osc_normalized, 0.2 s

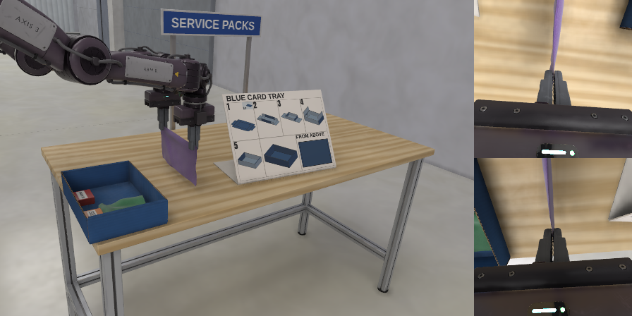R 648 -49 146, 0 0 -100, 100 0 0, 2. L 647 164 145, 0 0 -100, -100 0 0, 2. Base. Camera 132 -968 533, 55 75 -37, 82 -57 7

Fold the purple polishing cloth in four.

[0.003, 0.000, -0.002, 0.000, 0.000, 0.000, 1.00, 0.002, 0.000, -0.001, 0.000, 0.000, 0.000, 1.00, 0.017, 0.315, -0.008]
